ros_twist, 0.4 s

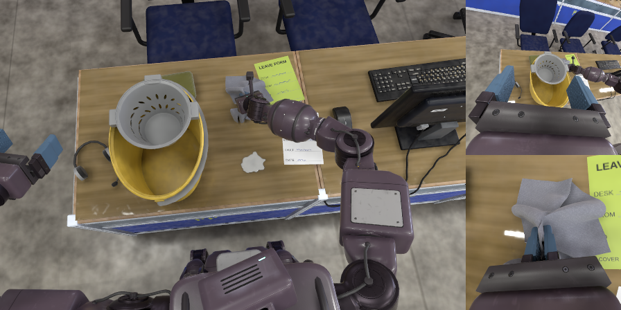R 796 -79 791, 65 17 -74, 26 -97 0, 8. L 462 382 1352, 85 -26 -46, -24 -96 10, 94. Camera 235 33 1902, 29 -4 -96, -11 -99 1

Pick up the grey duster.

right_twist: {linear: {x: -0.052, y: -0.001, z: 0.155}, angular: {x: 0.00, y: 0.00, z: 0.02}}
right_gripper: {position: 0.008}
left_twist: {linear: {x: 0.000, y: 0.000, z: 0.000}, angular: {x: 0.00, y: 0.00, z: 0.00}}
left_gripper: {position: 0.094}
